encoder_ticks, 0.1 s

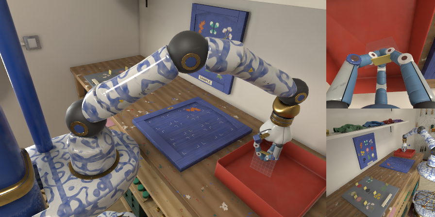R joints 41 47 12 70 -9 63 -82, 538 -319 83, 1 1 -100, 59 81 1, 0, tips 0 -6 145, 8 0 146, -4 5 146. Torso joints 494. Base. Camera -66 -525 593, 51 67 -53, 81 -59 3
2513,2581,2188,2849,1942,2770,1112,0,0,-6,145,8,0,146,-4,5,146,494,0,0,2048

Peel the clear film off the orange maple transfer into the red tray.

2497,2632,2183,2807,1937,2759,1121,22,0,13,133,-18,-11,127,19,-11,126,494,0,0,2048
